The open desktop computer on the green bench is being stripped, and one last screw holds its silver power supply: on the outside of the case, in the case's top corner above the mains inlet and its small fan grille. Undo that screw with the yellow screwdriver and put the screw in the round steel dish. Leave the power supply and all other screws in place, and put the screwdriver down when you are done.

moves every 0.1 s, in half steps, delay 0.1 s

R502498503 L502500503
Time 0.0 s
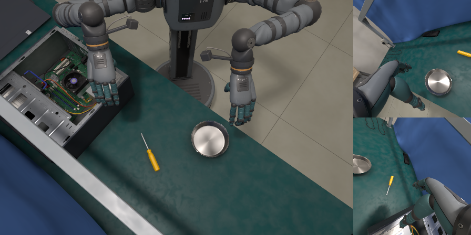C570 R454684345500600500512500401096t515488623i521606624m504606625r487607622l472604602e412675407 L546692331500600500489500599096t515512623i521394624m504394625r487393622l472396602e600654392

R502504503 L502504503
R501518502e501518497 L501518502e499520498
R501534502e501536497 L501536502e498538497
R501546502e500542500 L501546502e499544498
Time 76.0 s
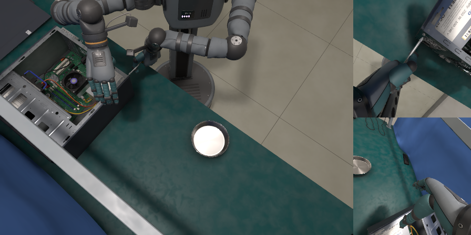C570 R454681345500600500512500401096t515488623i521606624m504606625r487607622l472604602e412672406 L465730408447552567476415547000t567411558i521458564m503456568r493467564l486470560e551679378

L498498501m503506497
L499500498m504507497
L498500497t495496497m504504495
L497500495t495495495i500499499m502502493
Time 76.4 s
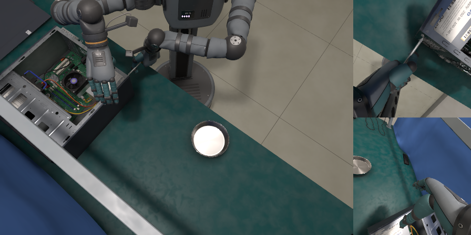C570 R454681345500600500512500401096t515488623i521606624m504606625r487607622l472604602e412672406 L464729407447552568476415547000t566411558i521458564m507462566r493467564l486470560e550679378

L492490495515498517500t495495494m499498493
L490474499538500547500
L493464497552502565500t495497498i500500501m496495504
L499462494555502570500i500501501m496494504e568622526
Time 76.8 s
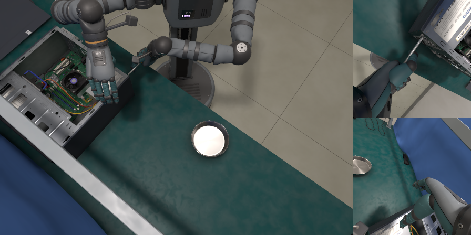C570 R454681345500600500512500401096t515488623i521606624m504606625r487607622l472604602e412672406 L463725408438525574497404529000t567411558i521458563m507463560r493467564l486470560e557687378

L502462492556500571500m496493503e551620544
L505462490554500572500t495496496m497493503
L512466485554502572500t495496494m499493502
L517468482554502572500m501494501
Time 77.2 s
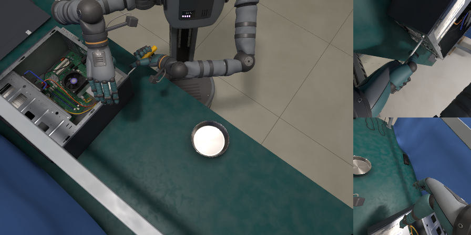C570 R454681345500600500512500401096t515488623i521606624m504606625r487607622l472604602e412672406 L464714407442460571547412490000t566410559i521459564m503459566r493467565l486470561e569714387

L523472481556502571500e462572572
L528478480556500571500t496497497i500499499m503505495e454542552
L525486487540498553500m504507497e466522533
L519494500516496523500t495496496e493508511
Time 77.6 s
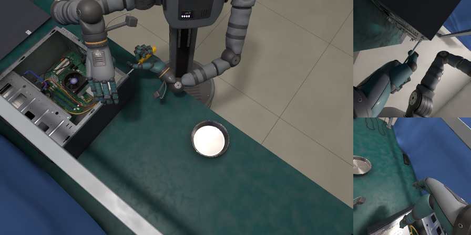C570 R454681345500600500512500401096t515488623i521606624m504606625r487607622l472604602e412672406 L469707402477413544582458461000t567411558i521458564m505457567r493467564l487470560e561731403

L507502515489498486500t494496495m503506496e533482473
L490510522462500453500t494495494m500503494e556448435
L481520523447500434500t493495494m497500494e553416415
L480526522444500429500e535392412
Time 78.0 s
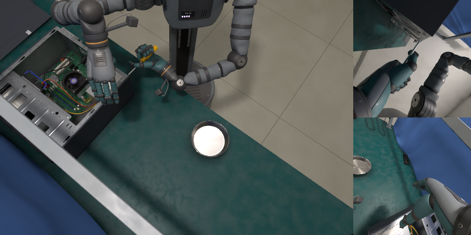C570 R455681345500600500512500401096t515488623i521606624m504606625r487607622l472604602e412672406 L468709405462426556573439469000t567411557i521458563m508464562r493467564l487470560e566727398

L483528518443500430500e511368415
L488532515444500431500t494497498m499494504e486360431
L494534509445500430500m499493503e466366453
L498534504445500430500t495497498i500500501m499493503e441386473
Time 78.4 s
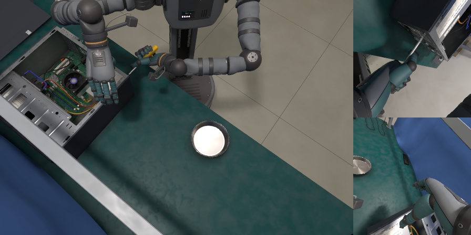C570 R454681345500600500512500401096t515488623i521606624m504606625r487607622l472604602e412672406 L464718409438484576530405504000t566411558i521458563m506462563r493467564l486470560e570700380

L503536501444498429500t496496496m499493503e424412491
L507536496443498430500t496496495i500501501m499493502e413434504
L507524493458498451500t495496494i500501500e429460511
L505508497482498478500t495498497i500500499m501503495e466488507
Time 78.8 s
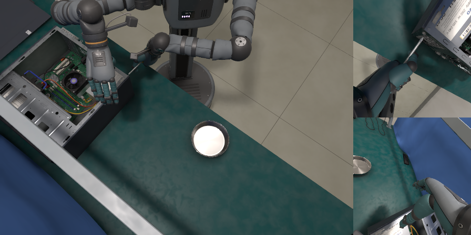C570 R454681345500600500512500401096t515488623i521606624m504606625r487607622l472604602e412672406 L465729408445547570480412544000t567411558i521458564m505456568r493467564l486470560e554679377

L503500501t495497497m502506496
Lm503507497
Lt495496496m503506496
Lt495496495i500499500m501504494
